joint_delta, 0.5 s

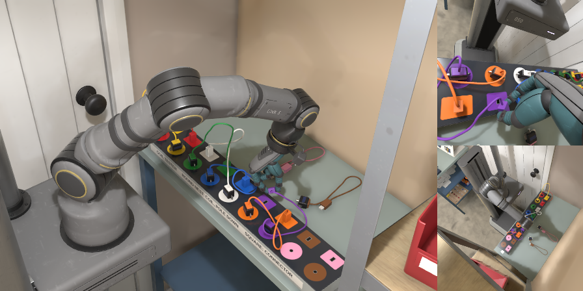R joints 60 40 50 99 -21 71 -136, 415 -136 938, 21 -25 -94, -64 69 -33, 5, tips 12 27 105, 14 50 105, 5 38 53. Torso joints 583. Base. Camera -251 -778 1838, 48 59 -65, 78 -62 1

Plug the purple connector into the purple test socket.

R330535430425380657515495t501509498i501491497m500500500 B500500500
